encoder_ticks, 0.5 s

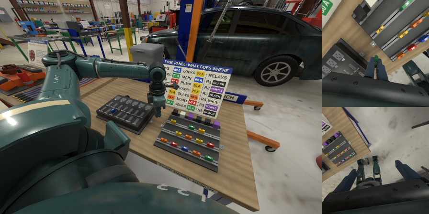R joints 153 35 -120 87 -42 105 -135, 393 -200 440, 0 0 -100, 0 -100 0, 110. L joints 115 76 -118 121 93 -84 6, 369 335 119, 0 0 -100, -60 -80 0, 8. Torso joints 351. Base. Head 43 40. Camera 92 58 488, 56 52 -64, 68 -73 0
3789,2443,683,3033,1570,3240,506,110,3358,2911,706,3422,3112,1091,2119,8,351,0,0,2048,2538,2503

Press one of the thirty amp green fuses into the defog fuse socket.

3789,2443,683,3033,1570,3240,507,110,3359,3004,719,3383,3089,1051,2245,0,351,0,0,2048,2536,2502
